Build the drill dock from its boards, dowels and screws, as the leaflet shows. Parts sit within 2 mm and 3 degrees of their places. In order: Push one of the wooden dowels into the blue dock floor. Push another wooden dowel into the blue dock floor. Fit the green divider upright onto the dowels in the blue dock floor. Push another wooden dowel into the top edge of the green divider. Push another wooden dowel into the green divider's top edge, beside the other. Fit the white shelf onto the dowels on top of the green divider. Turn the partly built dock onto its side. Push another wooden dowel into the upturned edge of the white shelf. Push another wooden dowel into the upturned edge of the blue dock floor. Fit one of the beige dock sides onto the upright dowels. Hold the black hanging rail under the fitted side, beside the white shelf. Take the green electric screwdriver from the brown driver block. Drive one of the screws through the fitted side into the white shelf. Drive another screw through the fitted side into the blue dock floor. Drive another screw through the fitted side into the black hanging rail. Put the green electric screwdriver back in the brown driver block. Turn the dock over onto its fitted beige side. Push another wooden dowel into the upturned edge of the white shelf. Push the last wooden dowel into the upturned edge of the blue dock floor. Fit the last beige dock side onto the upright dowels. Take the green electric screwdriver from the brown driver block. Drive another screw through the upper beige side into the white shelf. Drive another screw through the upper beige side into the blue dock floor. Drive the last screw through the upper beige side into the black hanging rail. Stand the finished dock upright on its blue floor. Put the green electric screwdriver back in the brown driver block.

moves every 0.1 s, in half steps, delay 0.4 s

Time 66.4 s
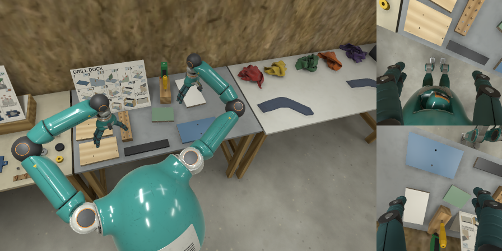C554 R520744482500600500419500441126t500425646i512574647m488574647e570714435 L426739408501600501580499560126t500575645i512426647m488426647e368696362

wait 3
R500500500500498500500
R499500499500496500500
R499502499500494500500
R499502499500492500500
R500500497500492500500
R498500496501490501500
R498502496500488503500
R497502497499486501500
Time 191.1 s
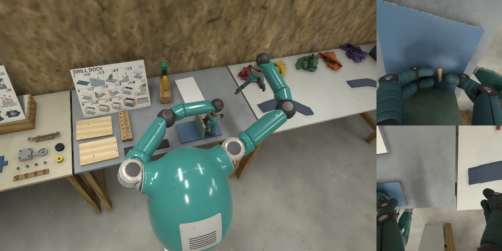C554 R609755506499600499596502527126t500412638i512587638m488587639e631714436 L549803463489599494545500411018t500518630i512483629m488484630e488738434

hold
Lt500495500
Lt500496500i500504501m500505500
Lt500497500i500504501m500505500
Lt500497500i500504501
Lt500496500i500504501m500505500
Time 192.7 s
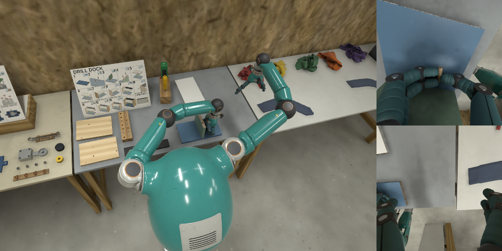C554 R609755506499600499596502527126t500412638i512587638m488587639e631714436 L549803463489599494545500411002t500510629i512491629m488492631e488738434

hold
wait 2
L501496501
L506494503
L515494508
L521498513
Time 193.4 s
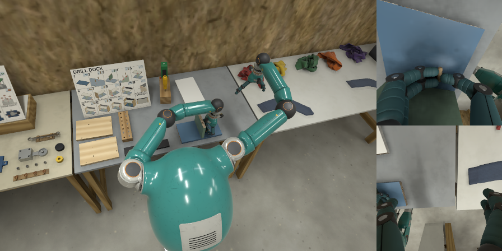C554 R609755506499600499596502527126t500412638i512587638m488587639e631714436 L549803463489599494545500411002t500510629i512491630m488492631e488738434

L524500516
L524502516
L521504513500500500500e559502464
L521500513e561498453
L515496511504500498500
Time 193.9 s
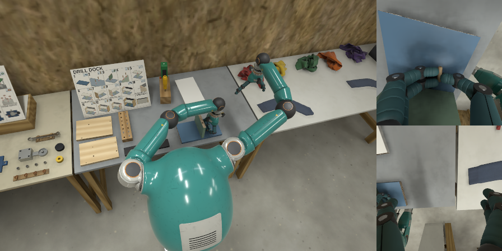C554 R609755506499600499596501527126t500412638i512587638m488587639e631714436 L552802465489599494545499411002t500510630i512491630m488492631e493738432

L509498505
hold
hold
L500500500
hold
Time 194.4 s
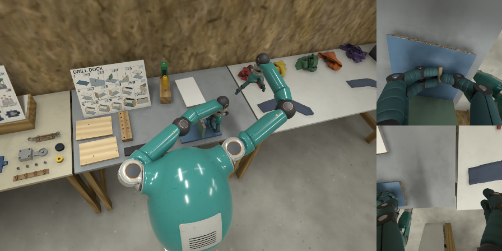C554 R610756506499600499596501527126t500412638i512587638m488587639e631714436 L557802468489599494545500411002t500510630i512491630m488492631e506739423

hold
L500502500500500497500
L500502500501500496500
L499502501503498494500t500498499i500502499m500504497
L500504500504500493500
L499504499503500494500
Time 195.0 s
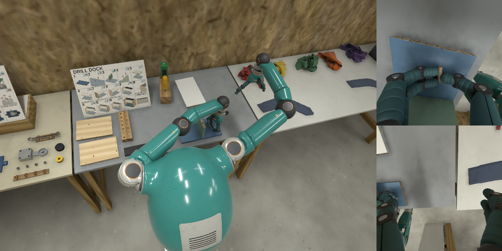C554 R609755506499600499596502527126t500412638i512587638m488587639e631714436 L557802468490599495545500411002t500510630i512491630m488492631e507739423

L499504499501500496500
hold
hold
hold
Lt500499500i500501500m500502499
